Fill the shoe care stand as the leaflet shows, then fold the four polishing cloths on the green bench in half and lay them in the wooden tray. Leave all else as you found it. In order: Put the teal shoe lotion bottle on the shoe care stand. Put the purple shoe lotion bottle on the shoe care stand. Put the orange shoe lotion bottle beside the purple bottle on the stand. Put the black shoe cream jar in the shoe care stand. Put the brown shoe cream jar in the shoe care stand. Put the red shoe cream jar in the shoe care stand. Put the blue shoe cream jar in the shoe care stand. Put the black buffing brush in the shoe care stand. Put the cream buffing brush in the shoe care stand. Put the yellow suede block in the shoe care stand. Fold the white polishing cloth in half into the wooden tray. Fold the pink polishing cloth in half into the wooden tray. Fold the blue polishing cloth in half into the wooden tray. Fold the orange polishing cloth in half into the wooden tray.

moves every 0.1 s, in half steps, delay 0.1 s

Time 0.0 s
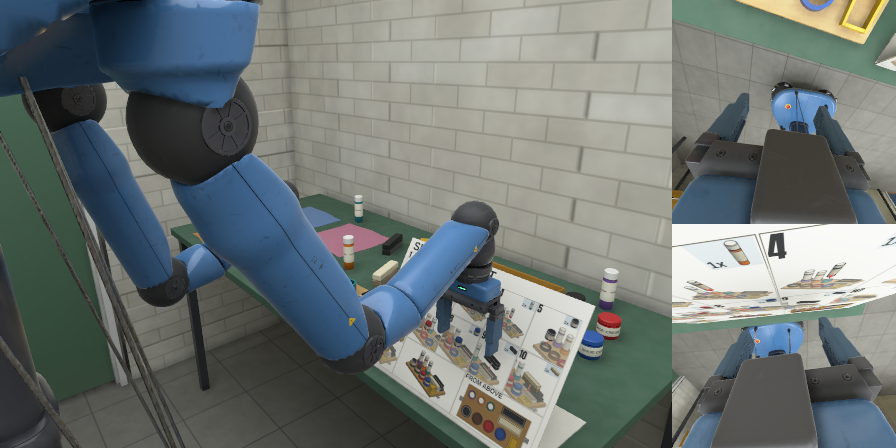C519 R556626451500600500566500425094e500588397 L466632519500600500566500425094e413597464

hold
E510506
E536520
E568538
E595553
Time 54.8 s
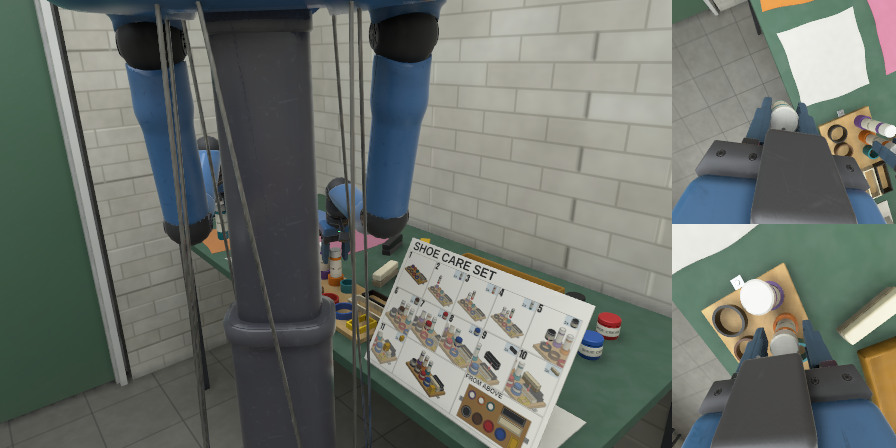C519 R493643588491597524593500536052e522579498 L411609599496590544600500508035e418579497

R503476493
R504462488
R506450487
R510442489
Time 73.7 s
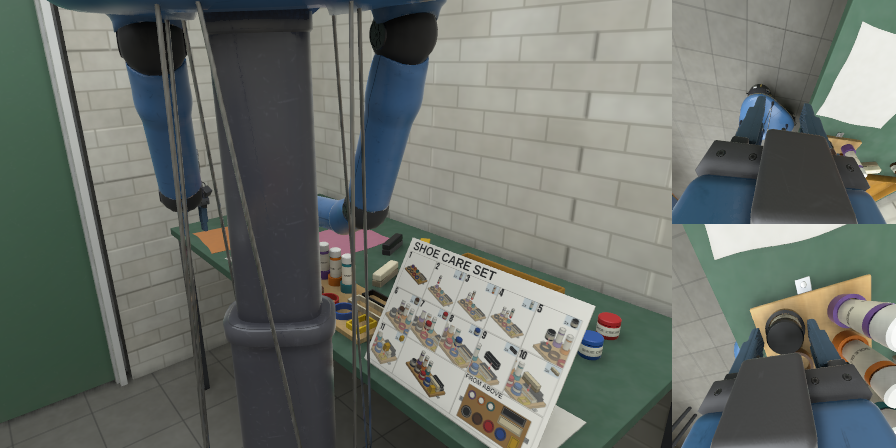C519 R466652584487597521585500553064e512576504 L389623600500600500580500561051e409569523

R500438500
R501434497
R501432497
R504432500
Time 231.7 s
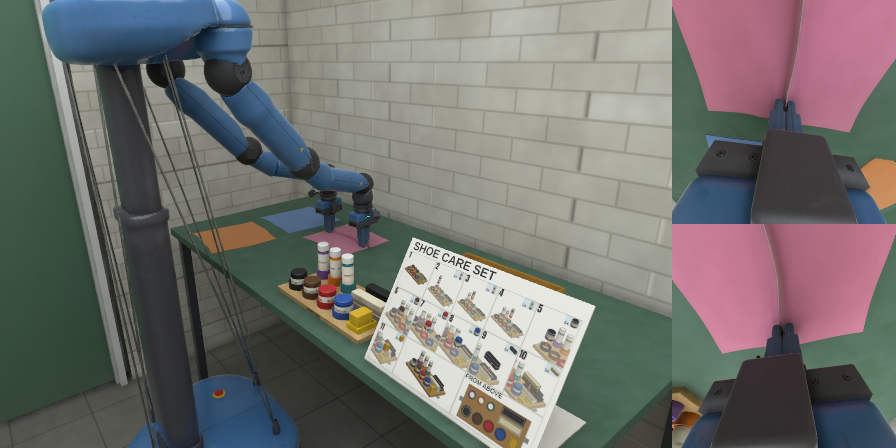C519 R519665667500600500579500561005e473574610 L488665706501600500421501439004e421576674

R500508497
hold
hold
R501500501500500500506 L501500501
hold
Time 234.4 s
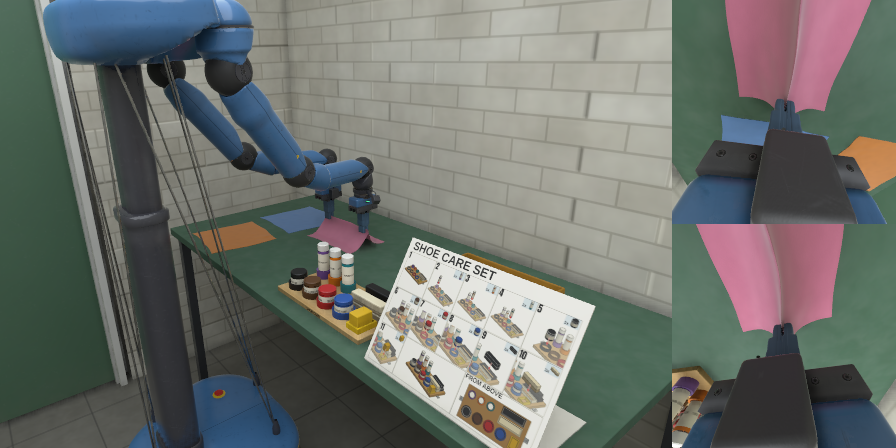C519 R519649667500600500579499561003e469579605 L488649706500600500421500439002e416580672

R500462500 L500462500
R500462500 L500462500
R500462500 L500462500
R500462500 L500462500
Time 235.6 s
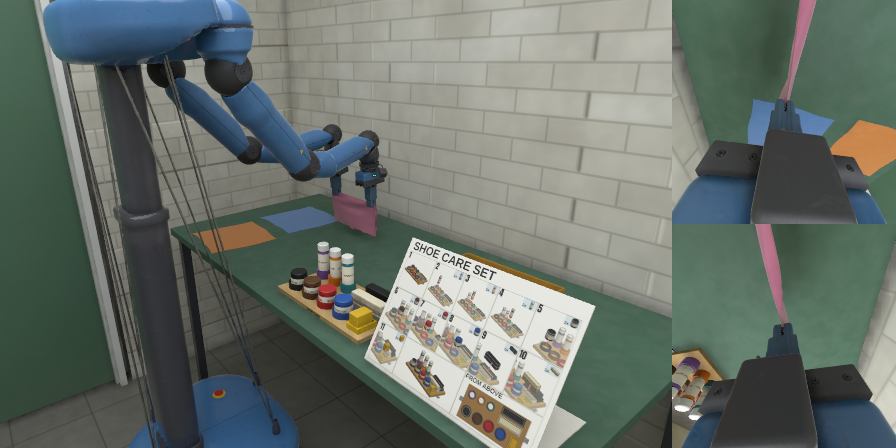C519 R529628673506600505579492561003e474574610 L498628713507600505421508439002e423575675

R542484528508500491500 L542484528507502493500
R542484526507500490500 L541484530507500493500
R542484526507500490500 L542484528507500490500
R540484527505500491500 L540484527507500490500
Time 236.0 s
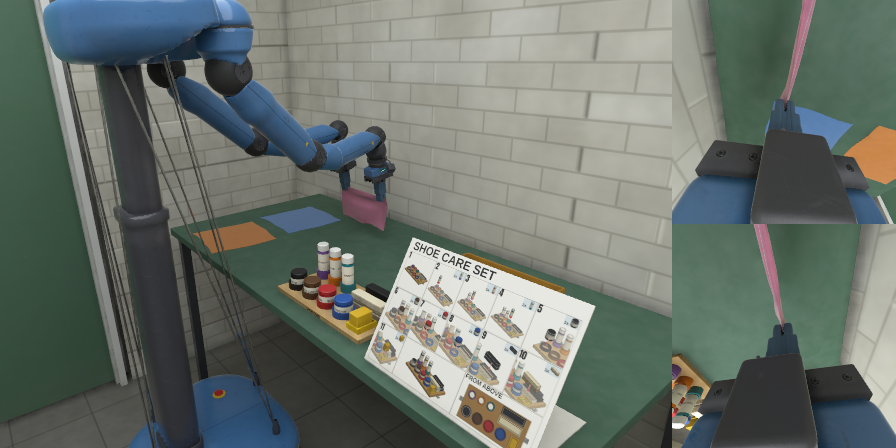C519 R538625679512599510578484560003e478568613 L508625720513599509422516440002e429568679

R539486526507500493500 L539484526507500493500
R536486523507500493500 L535486524505500494500
R526490516 L526490516504500496500
R516492509501502496500 L514494511504500496500
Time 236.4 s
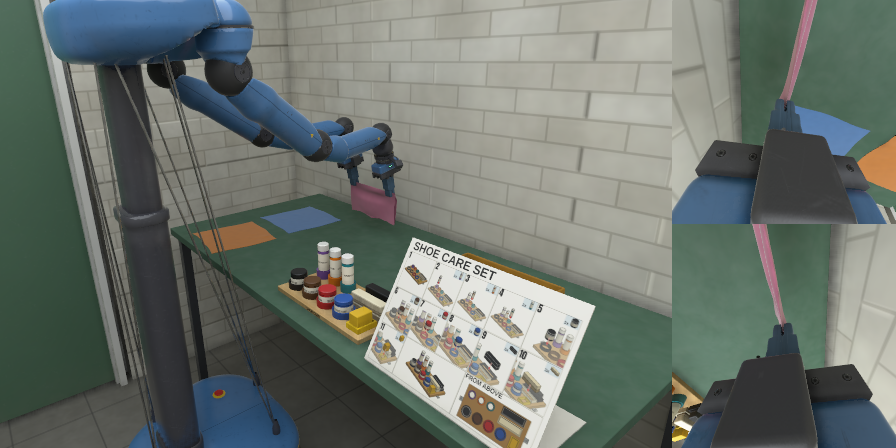C519 R546622684517598513578479559003e483561617 L515622725517598513422521441002e434561681

L504496504
R500498500501500499500
hold
hold
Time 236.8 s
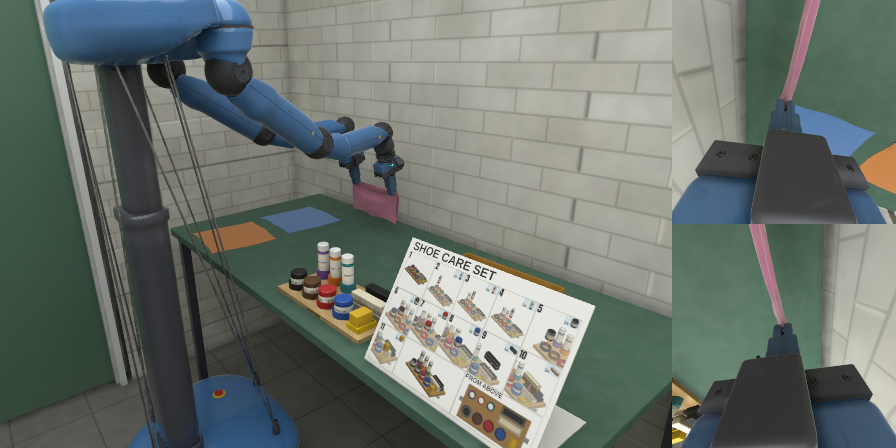C519 R547622685518597514578477559003e483561617 L516622725518597514423523441002e434561681

hold
hold
hold
hold
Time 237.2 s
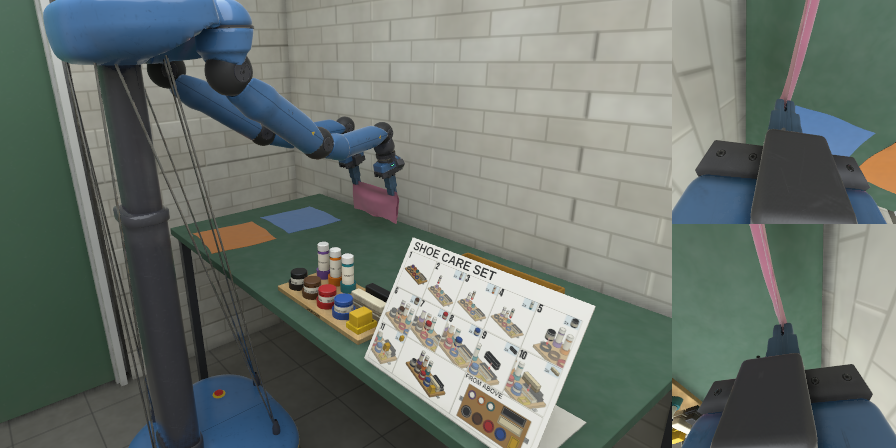C519 R547622685518597514578477559003e483561617 L516622725518597514423523441002e434561681

hold
hold
hold
hold
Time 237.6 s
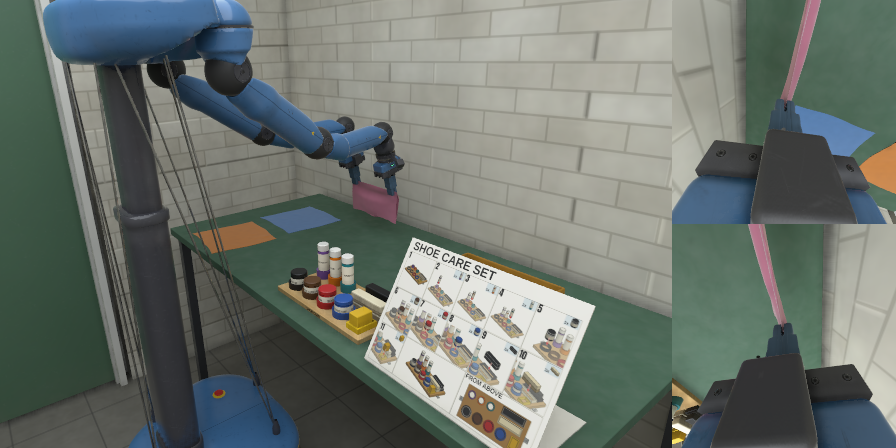C519 R547622685518597514578477559003e483561617 L516622725518597514423523441002e434561681

B500496500
B500490500
B500483500
B500477500
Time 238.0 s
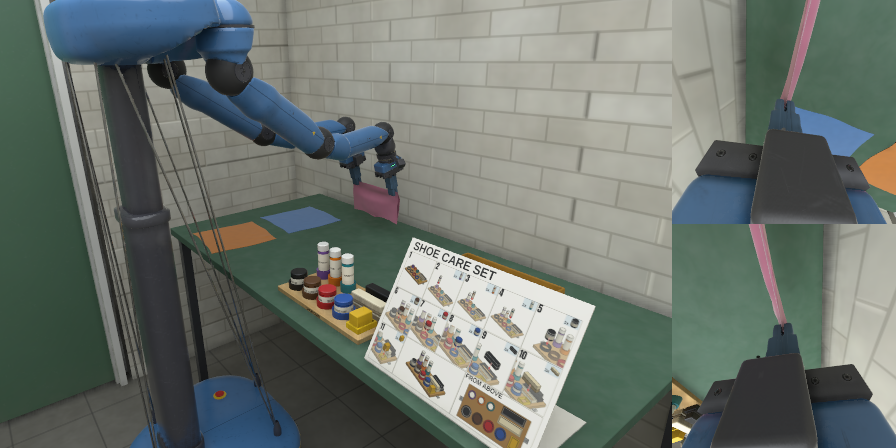C519 R549622682518597514578477559003e485561614 L518622723519597513423523441002e436561678

B500471499
B500465499
B500459500
B500455500
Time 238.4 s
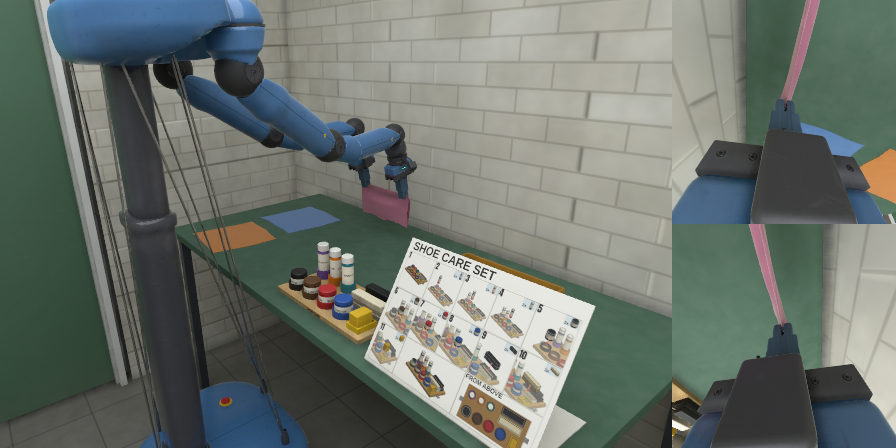C519 R557622671518597514578477559003e491561606 L526622712518597514423523441002e443561670

B499450499
B499446499
B500442500
B500440500
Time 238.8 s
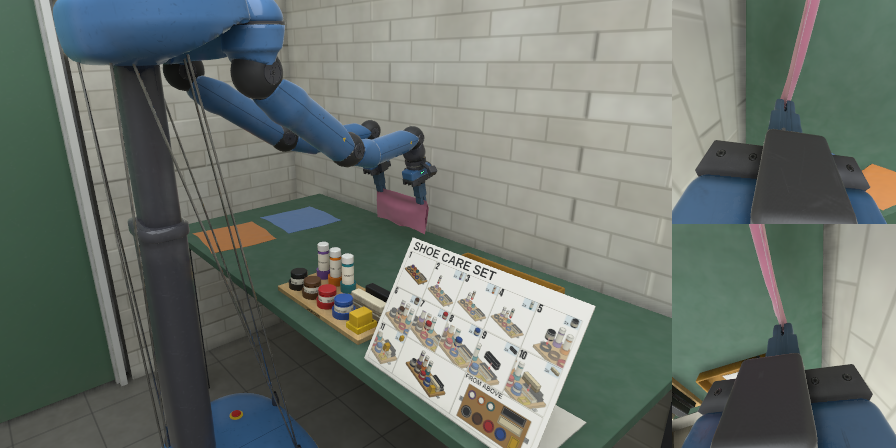C519 R572622650518597514578477559003e508561583 L542622691518597514423523441002e460561647

B500437499
B500435499
B500434499
B499434499
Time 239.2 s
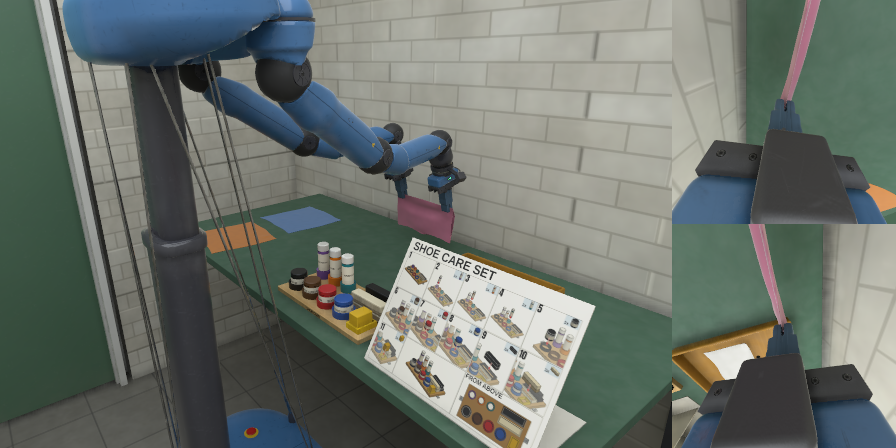C519 R588622630518597514578477558003e521561566 L557622671518597514422523441002e473561630

B499434499
B500435500
B500437500
B500439499
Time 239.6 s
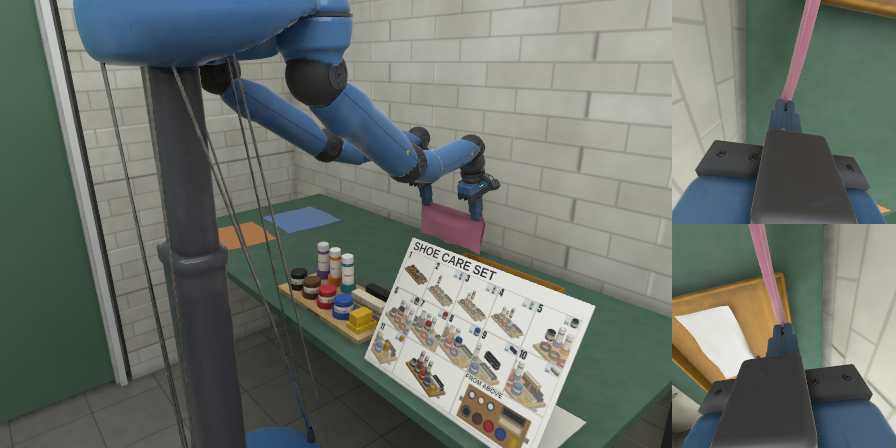C519 R605622606518597514578477558003e539561542 L575622647518597514422523441002e490561607

B500442499
B500445500
B500449500
B500454499
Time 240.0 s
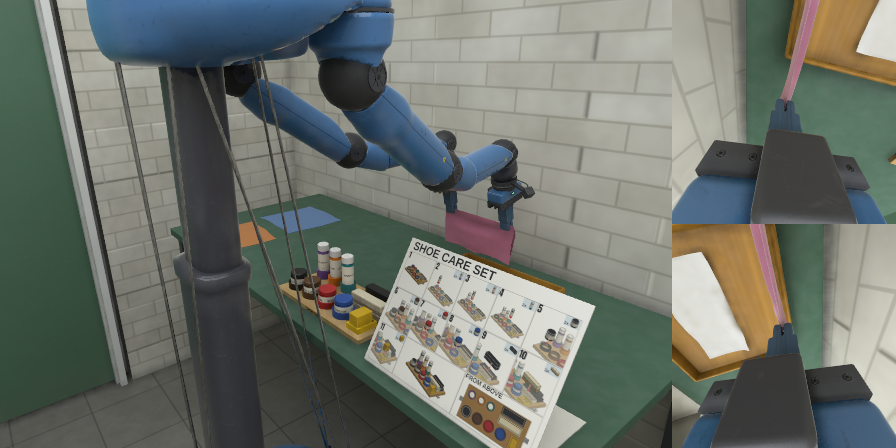C519 R621622586518597514578478558003e554561521 L590622626518597514422523442002e506561586

B499459499
B499464500
B500470500
B500476499
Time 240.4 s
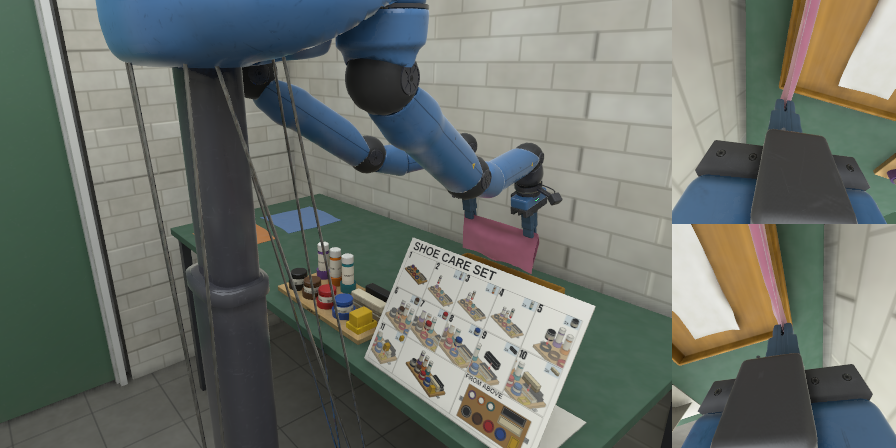C519 R632622570518597514578477558003e567561503 L602622611518597514422523442002e519561568

B500482500
B500489500
R497498503
hold
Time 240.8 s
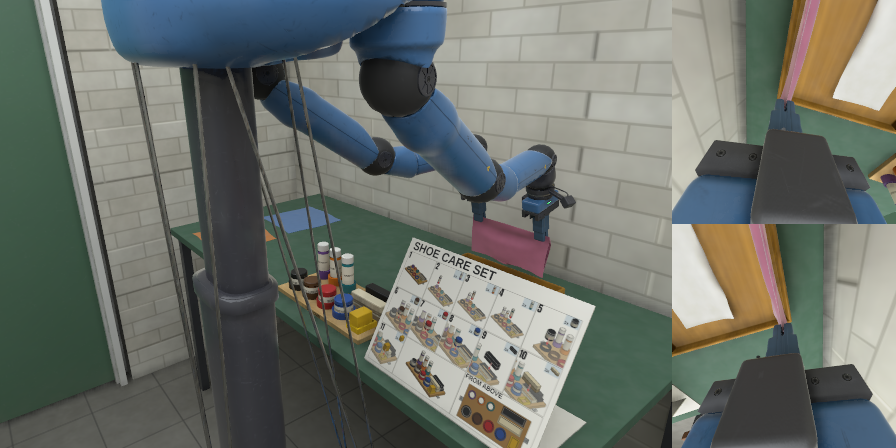C519 R635622565518597514578478558003e570561499 L605622606518597514422523442002e522561564

hold
hold
hold
hold
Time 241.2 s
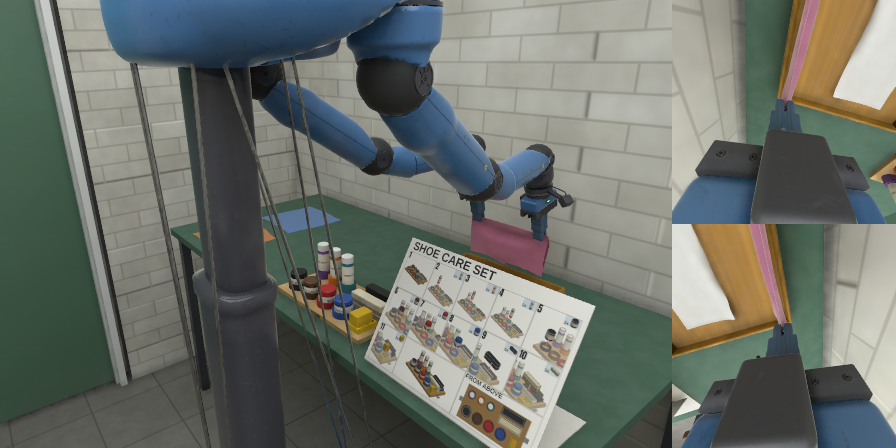C519 R635622566518597514578477558003e570561499 L604622607519597513422523442002e522561564

hold
hold
hold
hold
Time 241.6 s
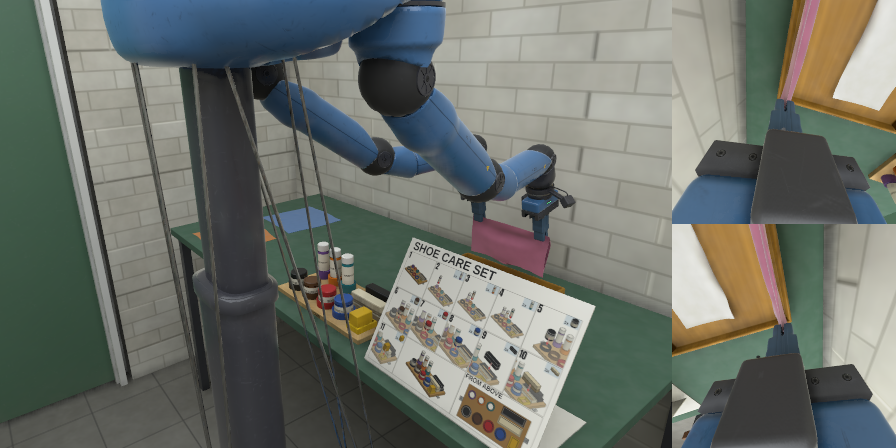C519 R635622566518597514578477558003e570561499 L605622607518597514422523442002e522561564

R500510503501500499500 L500510503501500499500
R504520504503500497500 L503520503503500497500
R506528505503500497500 L506530505503500497500
R507534507503500494500 L506534508504500496500
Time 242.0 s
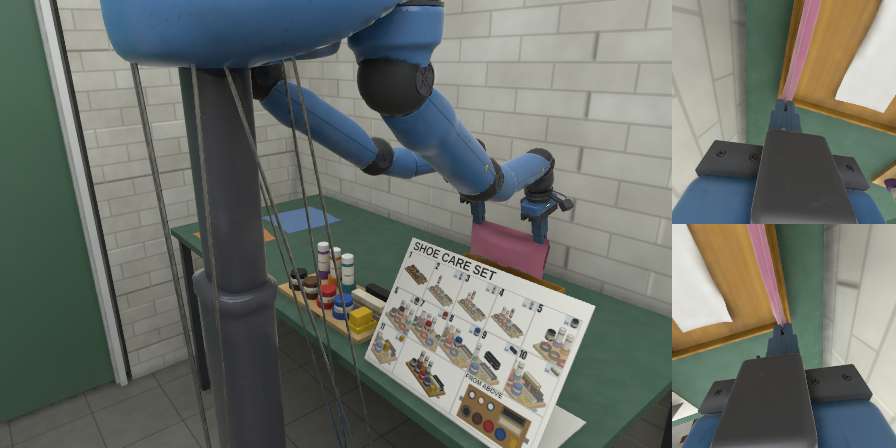C519 R636626567519597515578476558003e570560500 L605626607520597515422525442002e522561564

R505538507504498493500 L506536508504500496500
R502536507 L503536506504500496500
R497534500 L499532501
R493528496 L491530495500500500500
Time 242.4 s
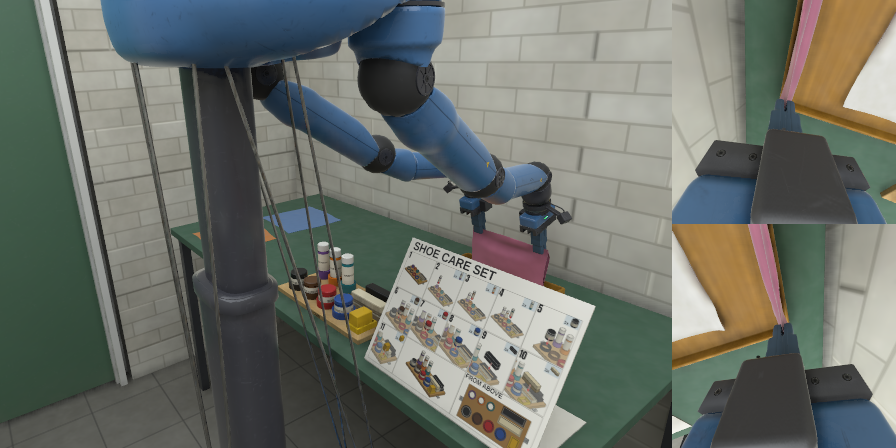C519 R636634568522596517577472558003e571558501 L606634609522596517423528443002e523560565

R487526491499500501500 L487526491497500503500
R484524488497500503500 L484524488497500503500
R482522487496500504500 L484522488497500503500
R482522487 L482522487497500503500
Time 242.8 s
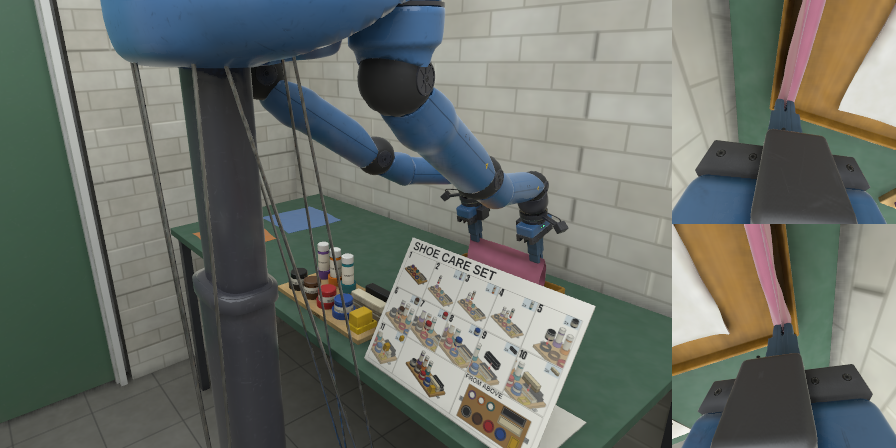C519 R633640566520597515577475558003e570560500 L603640607520597515422525442002e521561564

R484522488497500503500 L482522487497500503500
R484522488499500504500 L482524487497500503500
R484522488499500504500 L484522488497500503500
R484524485497500503500 L482524487497500503500
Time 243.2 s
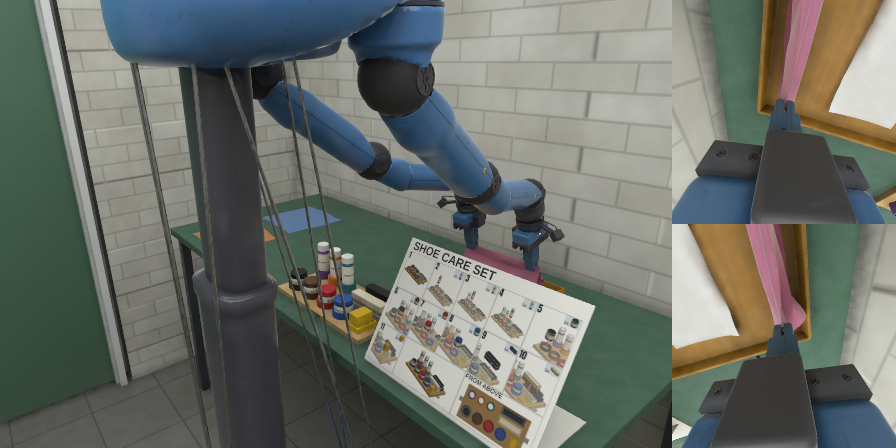C519 R629645563517598514578478559003e568563499 L599645604518597513422522442002e520564563

R484522488497500503500 L484522488497500503500
R484522488497500503500 L484522488499500504500
R484522488497500503500 L484522488499500504500
R484522488497500503500 L484522488497500503500
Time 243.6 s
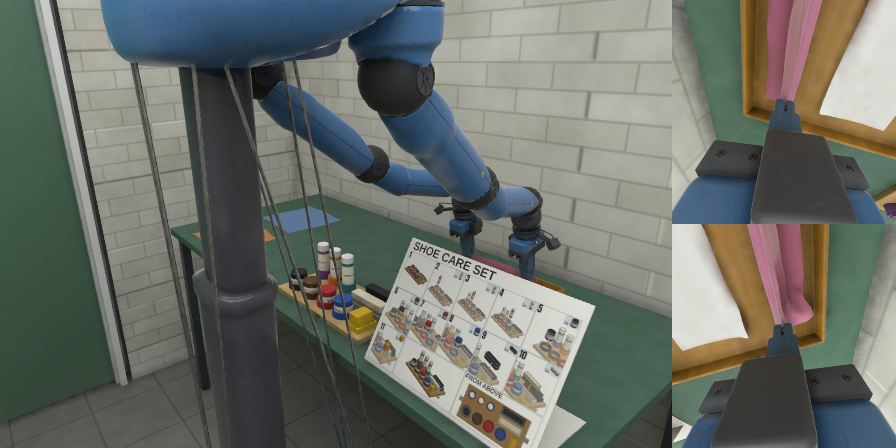C519 R626650561515598511578481559003e567565498 L596650601515598512421519441002e518566562

R484520488497500503500 L484520488497500503500
R484518488497500503500 L484518491497500503500
R485518489497500503500 L485518489497500503500
R485520489496500504500 L485518489496500504500
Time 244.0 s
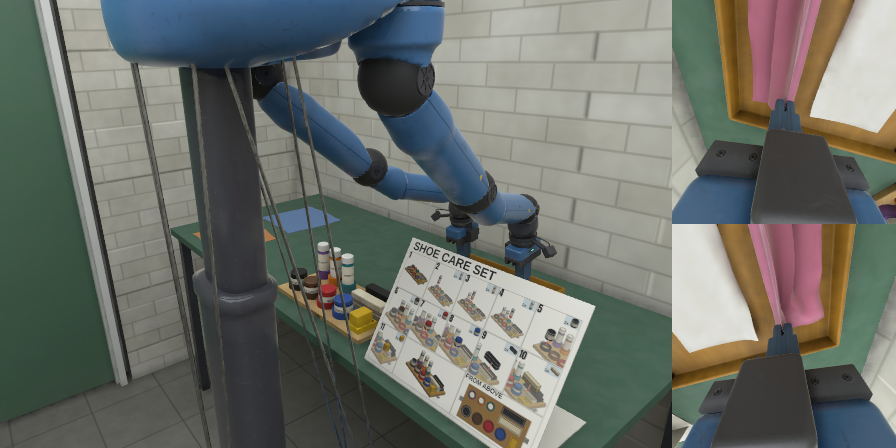C519 R623654558513599509579484560003e566566497 L592654599513599509421516441002e517568561

R485518489 L485518489
R487516491499500504500 L488516492497500503500
R488516489 L487518491499500504500
R490516491497502503500 L487516491499500504500
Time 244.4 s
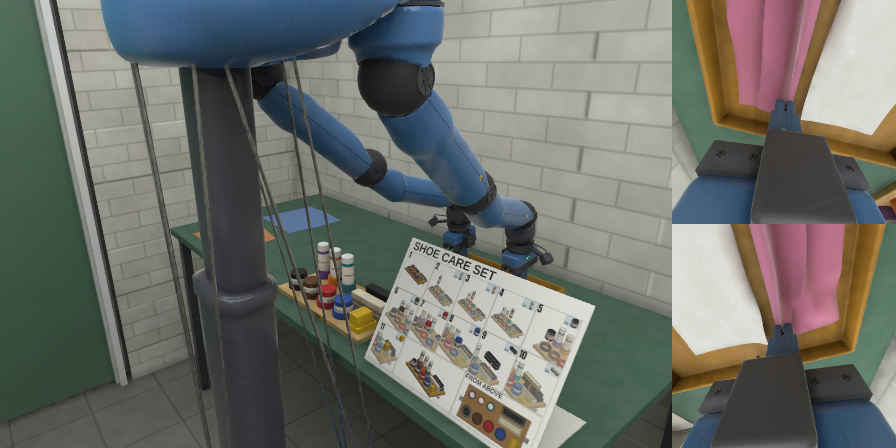C519 R620658556510599508579487560003e566566497 L589659597510599508420513441002e517567561

R490516491 L488514492
R491510495499500501500 L491512495499500501500
R493508496 L496508496
R496504496
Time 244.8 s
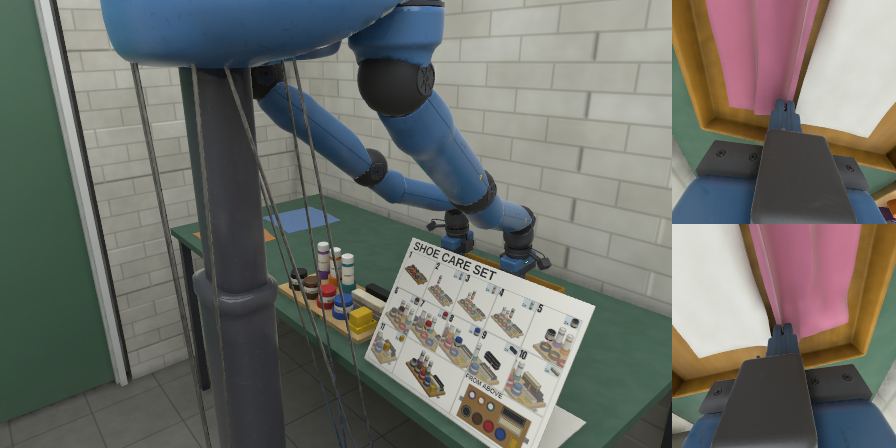C519 R618661555509599507580489559003e566566497 L588661595509599507420511441002e517567561

R498502496499500501500
hold
hold
hold
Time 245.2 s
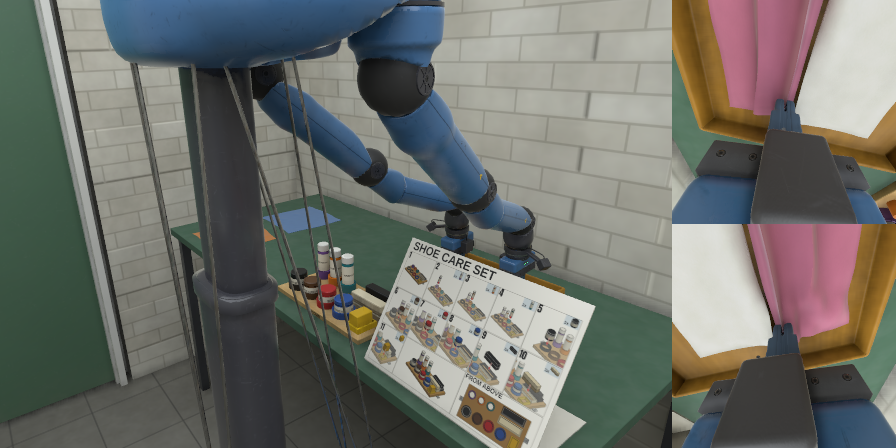C519 R618661554508599506580490560003e566566498 L588661595509599507420511441002e518567561

R500502500500500500518 L497498500499500501518
hold
L500500500
R499500499
hold
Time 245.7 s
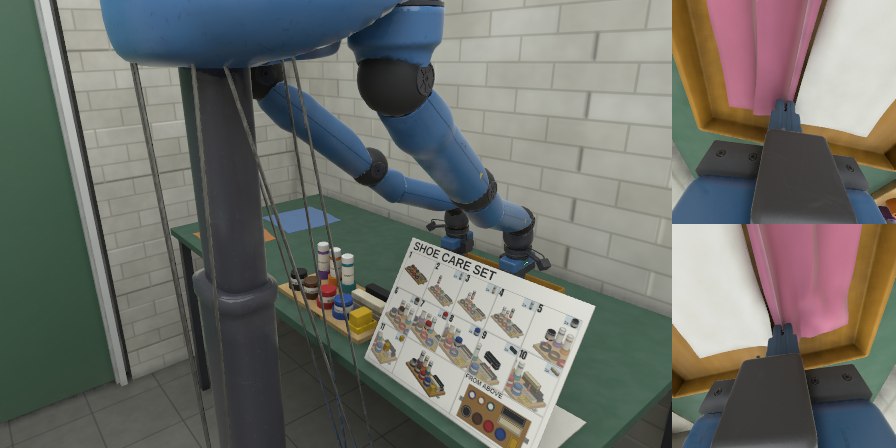C519 R618661555509599506580489560007e566565498 L587661595508599506420510441002e518567561

hold
hold
hold
R494498497497500503500 L494498497499500501500
R490498493495500506504 L490498493496500504504
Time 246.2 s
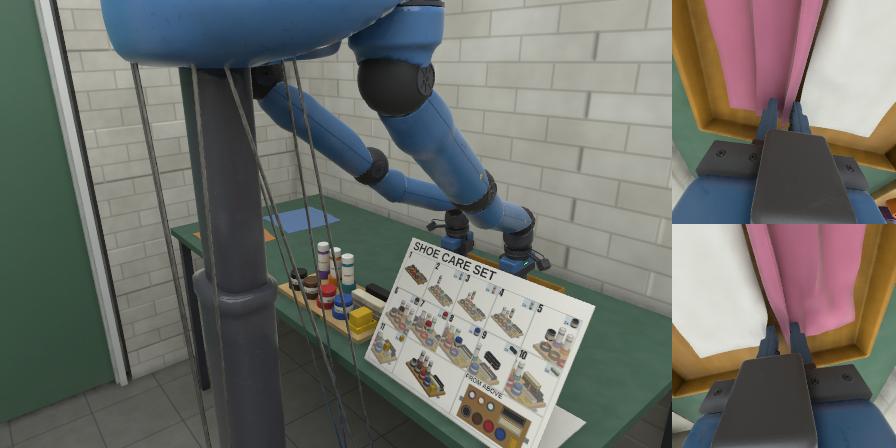C519 R618661554508599506580490560021e566566498 L587661595508599506420510441020e518567561

R487500491496500507500 L487500491493500507500
R485500489496500507507 L485500489495500509507
R487500488493500507500 L487498488496500507500
R487498488493500507500 L485500486493500507500
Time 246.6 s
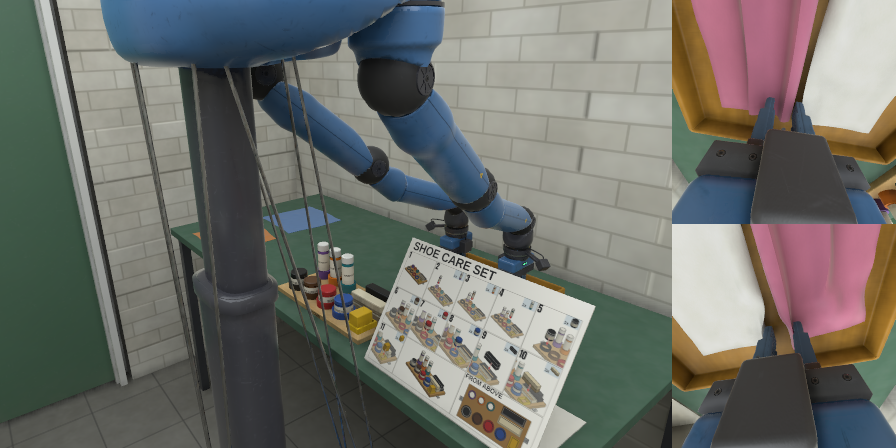C519 R615661552503600502580496560028e567564499 L585661593503600502420504440027e518567561

R485498489496500507500 L485500489493500507500
R485500489496500507505 L486498492496500507505
R485500489495500506500 L485500489496500507500
R487498491495500506500 L487500488495500506500
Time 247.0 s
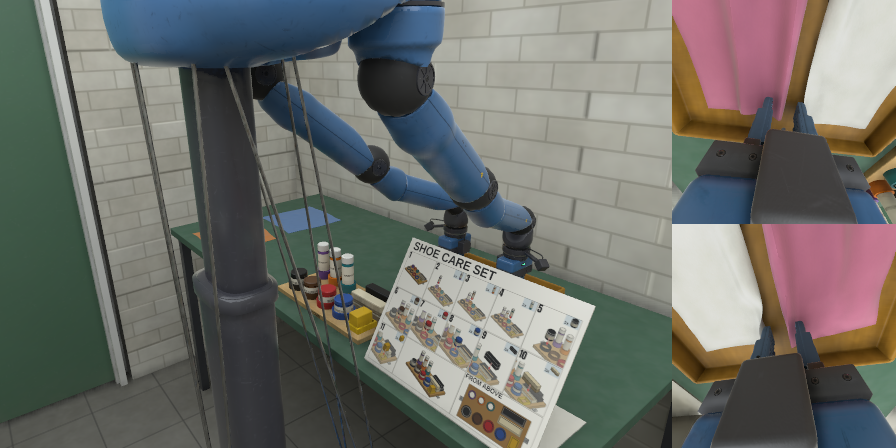C519 R612661550497600498580503560033e567564498 L582661591497600498420497440032e519566562

R487500491495500506500 L488500489495500506500
R490498491496500504500 L488500492496500504500
R493500493497500503500 L493498496
R497500497499500501503 L496500499499500501503
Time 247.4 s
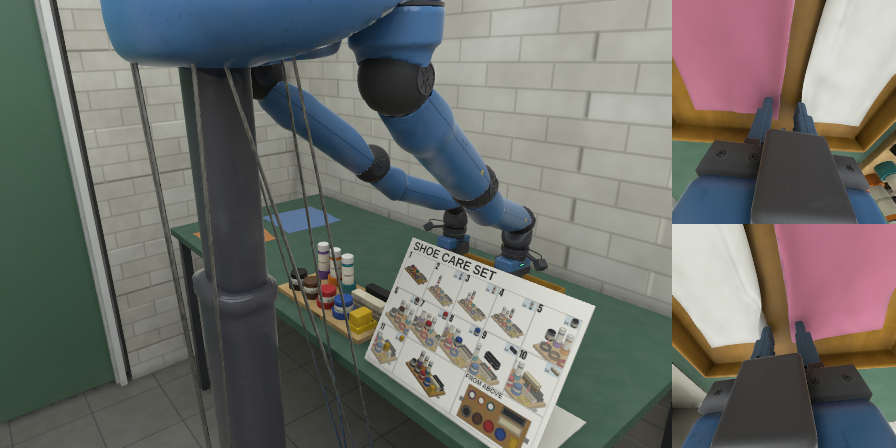C519 R609661548494600495580508560033e567564498 L579661589494600495420492440032e518566561

hold
hold
R500500500
hold
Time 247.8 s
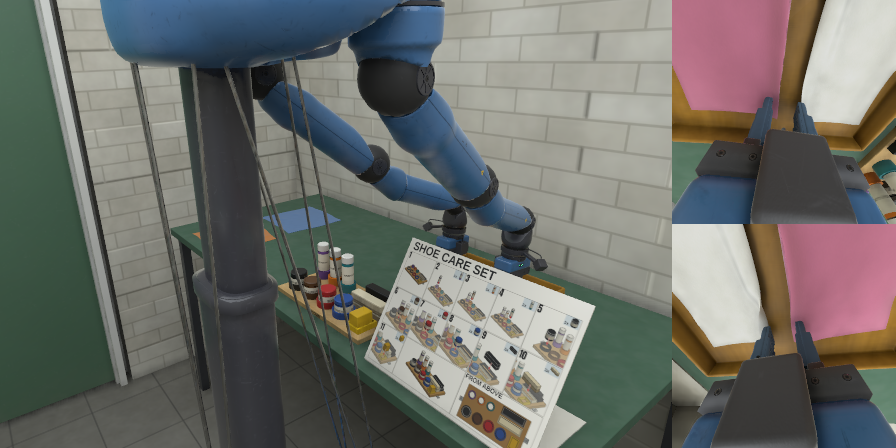C519 R609661548493600494580509560036e567564499 L579661589493600494420491440035e519565562

hold
hold
R500490500 L500488500
R500478500 L500478500
R499470499 L499472499
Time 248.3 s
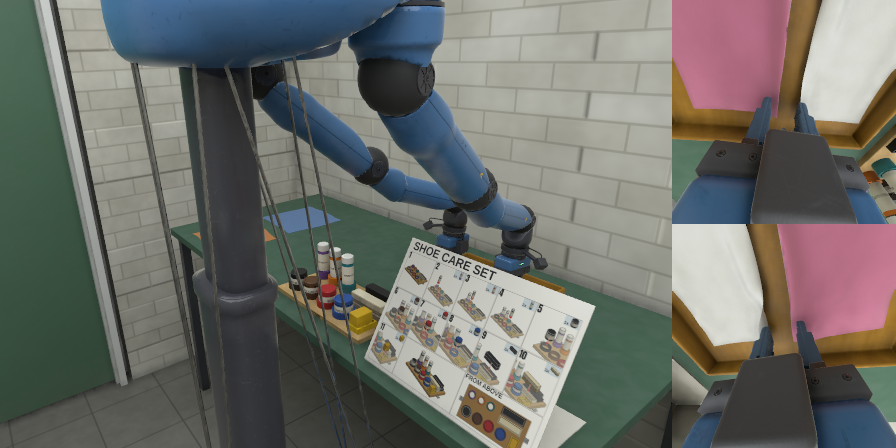C519 R609660548493600495580509560036e566565498 L579660589493600494420491440035e518566561

R500466500 L500466500
R500466500 L500464500
R501466501 L500466500
R500472500 L501472501
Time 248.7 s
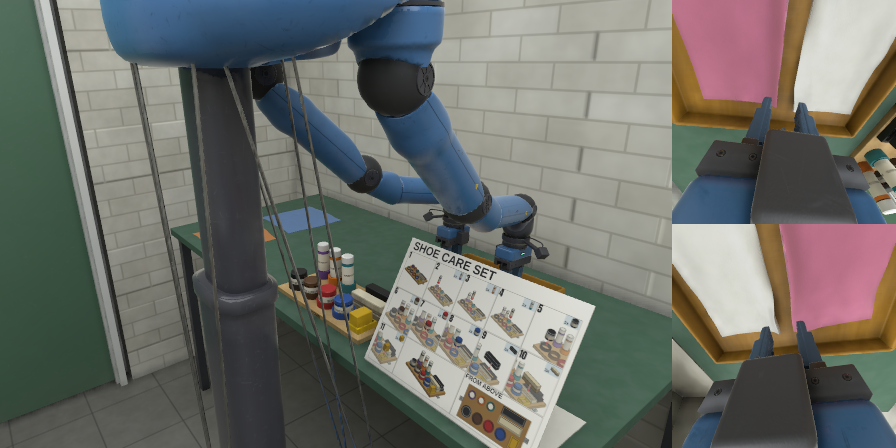C519 R610652548493600495580508560036e563571494 L579651589493600495420491440035e513572559

R500478500 L500480500
L499490499
L500496500
R500500500
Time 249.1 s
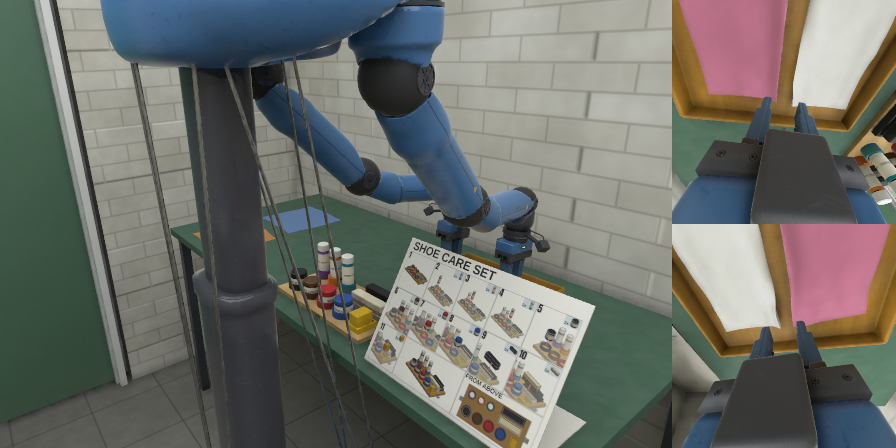C519 R610649548493600495580509560036e562572493 L579649589493600494420491440035e513573559

hold
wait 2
B500502500
B500507500
B500513500
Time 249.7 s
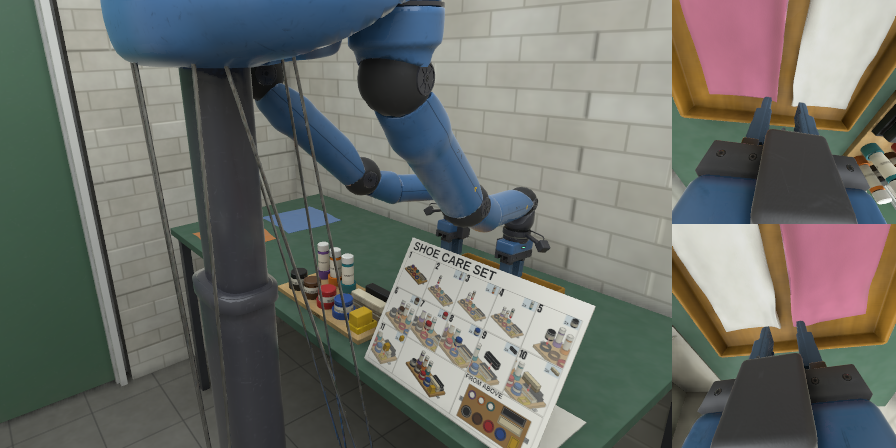C519 R609649549493600495580509560036e561572494 L579649589493600494420491440035e512573560

R497498503 B500518500
R496498504500500500500 B500523500
B500528501
B500533501
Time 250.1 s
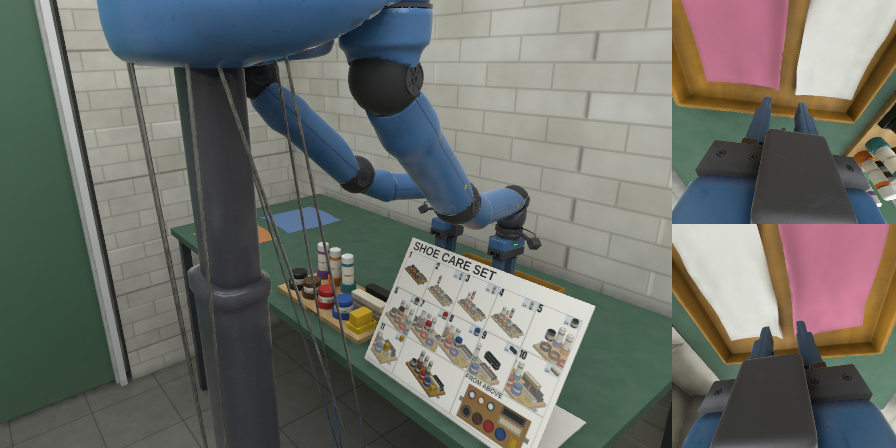C519 R604649556493600495580509560036e556572502 L574649596493600494420491440035e506573568

B500537500
B500541500
B499545501
B499549501
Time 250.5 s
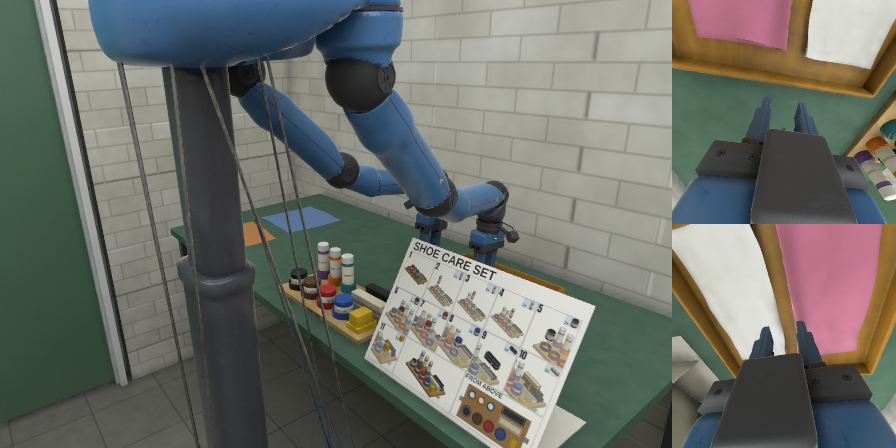C519 R594649570493600495580509560036e545572516 L563649610493600495420491440035e495573582

B500553501
B500556501
B500558500
B500561500
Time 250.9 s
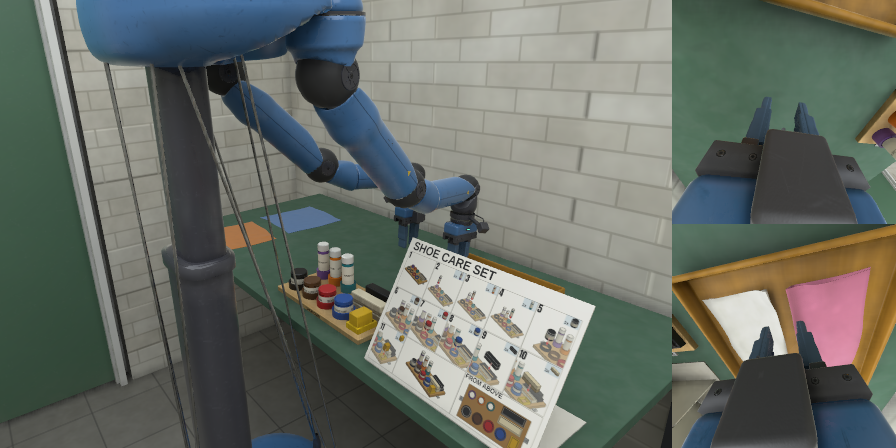C519 R579649589493600495579509560036e530572536 L548649630493600494420491440035e480573602

B500563501
B499565501
B500565501
B500566501
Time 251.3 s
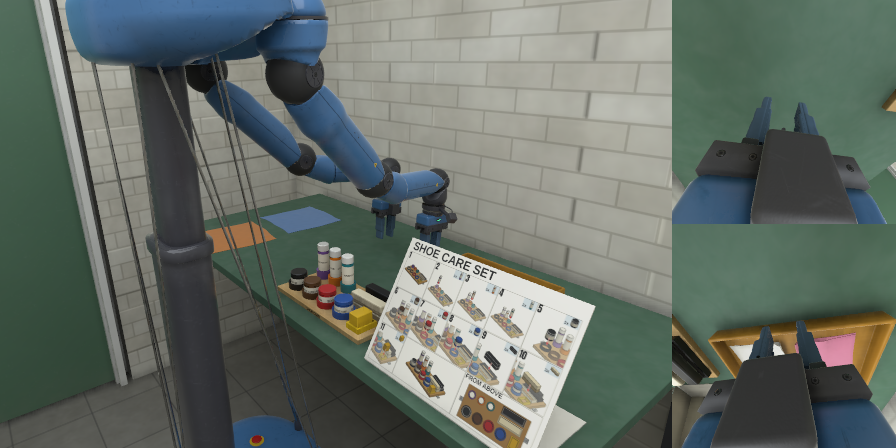C519 R562649612493600495579509560036e513572559 L531649652493600494421491440035e463573625

B500566501
B499567501
B500567501
B500566501
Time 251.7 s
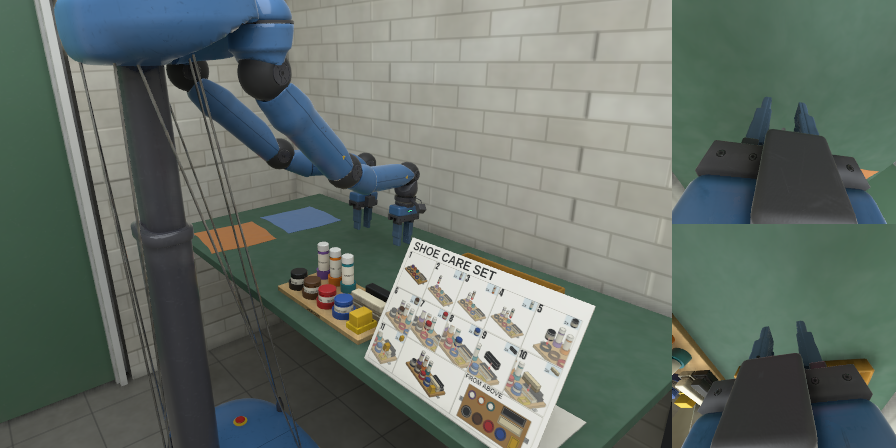C519 R546649633493600495579509560036e499572577 L516649673493600494421491440035e449573642

B500564501
B499562501
B499560501
B500558501
